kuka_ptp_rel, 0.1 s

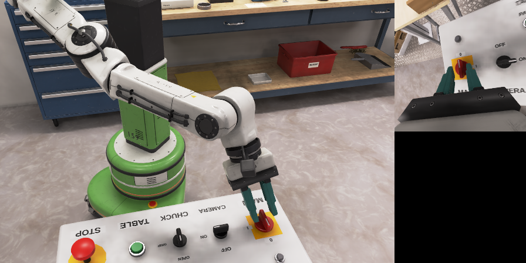R joints -68 77 -68 24 -127 57 51, 449 784 316, 17 48 -86, 69 -68 -24, 30. Torso joints 531. Camera 900 901 864, -68 -42 -61, -53 85 0

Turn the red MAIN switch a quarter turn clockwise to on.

PTP_REL {A1 -0.49, A2 0.01, A3 0.31, A4 -1.19, A5 0.12, A6 -0.52, A7 -0.66}
GRIP(0.0)
